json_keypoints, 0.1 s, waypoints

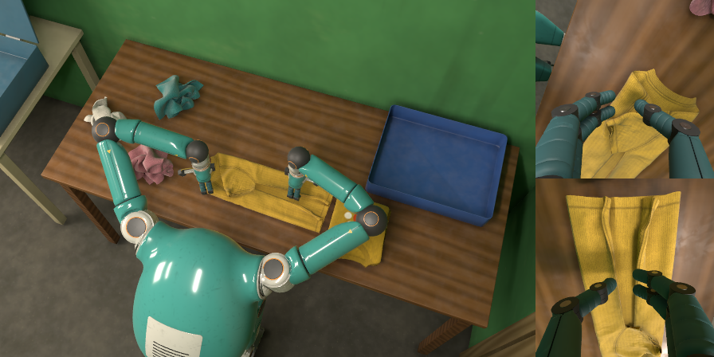R 449 -183 87, 0 0 -100, -100 3 0, 20, tips 0 -19 146, 12 18 147, -12 18 147. L 367 131 86, 0 1 -100, 88 47 0, 24, tips 0 21 146, 12 -20 147, -12 -20 147. Base. Camera -336 -415 1775, 42 18 -89, 34 -94 -3
{"right": {"points": [448.4, -183.5, 206.7, 468.7, -183.8, 86.7, 428.3, -182.6, 86.6], "thumb": [0.0, -19.4, 145.5], "index": [11.5, 18.1, 146.9], "middle": [-11.5, 18.0, 146.9]}, "left": {"points": [366.8, 130.6, 206.4, 386.2, 141.7, 86.4, 347.4, 120.7, 86.3], "thumb": [0.0, 21.2, 145.5], "index": [11.5, -20.0, 146.6], "middle": [-11.5, -20.0, 147.0]}, "base": [0.0, 0.0, 0.000]}

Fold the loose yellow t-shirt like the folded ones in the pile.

{"right": {"points": [454.4, -191.3, 206.3, 482.2, -187.6, 86.3, 426.9, -194.5, 86.3], "thumb": [0.0, -27.3, 145.5], "index": [11.5, 26.0, 146.9], "middle": [-11.5, 25.9, 146.9]}, "left": {"points": [366.7, 100.8, 205.3, 393.1, 110.7, 85.4, 340.4, 92.1, 85.2], "thumb": [0.0, 27.1, 145.5], "index": [11.5, -25.9, 146.6], "middle": [-11.5, -25.9, 147.0]}, "base": [-0.1, 0.4, 0.000]}
